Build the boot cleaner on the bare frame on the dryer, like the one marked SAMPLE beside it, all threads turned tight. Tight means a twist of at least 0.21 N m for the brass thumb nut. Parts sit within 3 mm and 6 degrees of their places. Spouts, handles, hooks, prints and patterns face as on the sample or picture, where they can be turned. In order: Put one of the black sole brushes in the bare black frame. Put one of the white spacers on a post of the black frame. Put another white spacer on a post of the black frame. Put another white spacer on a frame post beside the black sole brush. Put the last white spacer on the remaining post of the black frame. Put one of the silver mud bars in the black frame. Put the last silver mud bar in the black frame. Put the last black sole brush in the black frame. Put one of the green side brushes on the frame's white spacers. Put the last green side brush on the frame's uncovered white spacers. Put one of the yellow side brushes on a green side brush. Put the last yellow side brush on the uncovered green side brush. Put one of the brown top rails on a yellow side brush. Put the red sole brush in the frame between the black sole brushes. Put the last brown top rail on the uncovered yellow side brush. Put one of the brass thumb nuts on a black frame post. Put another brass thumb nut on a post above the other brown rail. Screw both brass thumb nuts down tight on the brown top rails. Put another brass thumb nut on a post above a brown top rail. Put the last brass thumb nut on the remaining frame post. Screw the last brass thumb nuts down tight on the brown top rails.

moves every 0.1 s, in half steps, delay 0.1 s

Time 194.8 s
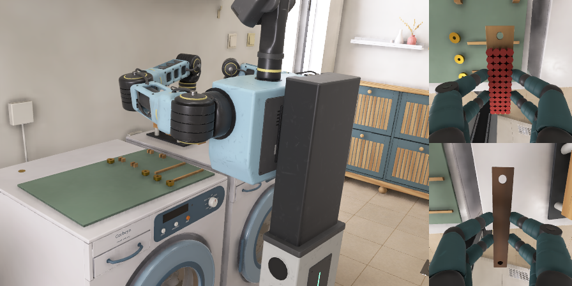C518 R515612630500600500567500574018t519485630i519519631m481517631r481484630e590569618 L478607595500600500566500575028t519521630i519477631m481478631r481522631e448563525

hold
hold
B500499500
Rt500518492i500469484m500470483 B500495501
B501489502
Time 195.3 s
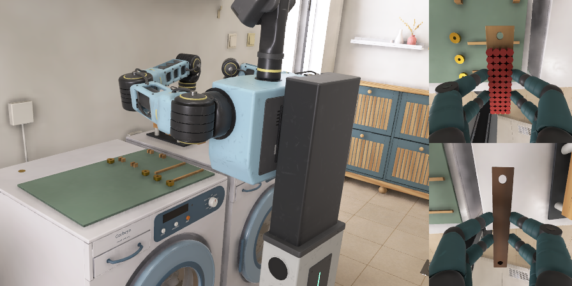C518 R515612630500600500567500575018t519485630i519518630m481517631r481484630e590569619 L478607595500600500566500575028t519521630i519477631m481478631r481522631e449563525

B502482502
B502476503
B503470504
B503464505
